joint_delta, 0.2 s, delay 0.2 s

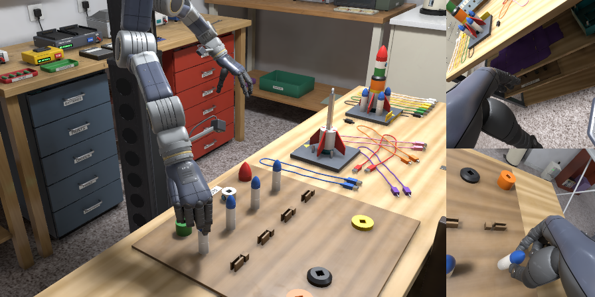R joints 81 18 -38 60 19 -38 -6, 386 -560 876, 5 5 -100, 71 -70 0, 8, tips 15 30 124, 16 62 125, 6 43 72, -10 40 64, -22 39 58. L joints 66 -41 18 94 58 -62 -112, 125 254 856, 0 0 -100, -100 0 0, 96, tips 15 12 123, 21 -106 124, 4 -106 125, -13 -107 122, -28 -104 102. Torso joints 813. Base. Camera 724 -1224 1428, -36 82 -45, 92 39 -1

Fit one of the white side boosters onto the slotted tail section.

R501493506540480466519492t501508498i501493498m500500496r500500496l501501497 B500500500
